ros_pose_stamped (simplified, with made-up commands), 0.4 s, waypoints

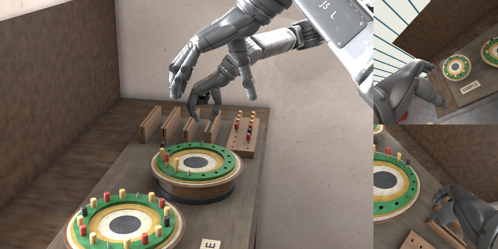R 495 -204 139, 3 0 -100, 99 13 3, 27, tips 15 26 124, 23 68 125, 6 68 125, -10 40 66, -21 39 59. L 414 318 394, 0 0 -100, -100 5 0, 96, tips 15 12 123, 21 -106 124, 4 -106 125, -13 -107 122, -28 -104 102. Base. Camera 347 998 620, 15 -91 -39, -99 -16 0
right_pose: {position: {x: 0.4949, y: -0.2040, z: 0.1391}, orientation: {x: 0.661, y: 0.750, z: 0.012, w: 0.012}}
right_gripper: {position: 0.0271}
right_thumb: {thumb_x: 0.0149, thumb_y: 0.0259, thumb_z: 0.1239}
right_index: {index_x: 0.0233, index_y: 0.0678, index_z: 0.1254}
right_middle: {middle_x: 0.0061, middle_y: 0.0681, middle_z: 0.1250}
right_ring: {ring_x: -0.0097, ring_y: 0.0403, ring_z: 0.0655}
right_little: {little_x: -0.0211, little_y: 0.0390, little_z: 0.0592}
left_pose: {position: {x: 0.4139, y: 0.3184, z: 0.3941}, orientation: {x: 0.689, y: -0.724, z: 0.001, w: 0.002}}
left_gripper: {position: 0.0960}
left_thumb: {thumb_x: 0.0151, thumb_y: 0.0120, thumb_z: 0.1231}
left_index: {index_x: 0.0211, index_y: -0.1057, index_z: 0.1242}
left_middle: {middle_x: 0.0040, middle_y: -0.1062, middle_z: 0.1253}
left_ring: {ring_x: -0.0125, ring_y: -0.1069, ring_z: 0.1215}
left_little: {little_x: -0.0281, little_y: -0.1044, little_z: 0.1022}
base: {forward: 0.0000, left: 0.0000, turn_left: 0.000}

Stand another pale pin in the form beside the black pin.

right_pose: {position: {x: 0.4244, y: -0.3369, z: 0.1154}, orientation: {x: 0.661, y: 0.750, z: 0.010, w: 0.011}}
right_gripper: {position: 0.0272}
right_thumb: {thumb_x: 0.0150, thumb_y: 0.0260, thumb_z: 0.1244}
right_middle: {middle_x: 0.0064, middle_y: 0.0683, middle_z: 0.1250}
right_ring: {ring_x: -0.0098, ring_y: 0.0406, ring_z: 0.0651}
right_little: {little_x: -0.0208, little_y: 0.0390, little_z: 0.0593}
left_pose: {position: {x: 0.4132, y: 0.3176, z: 0.3947}, orientation: {x: 0.689, y: -0.725, z: 0.001, w: 0.001}}
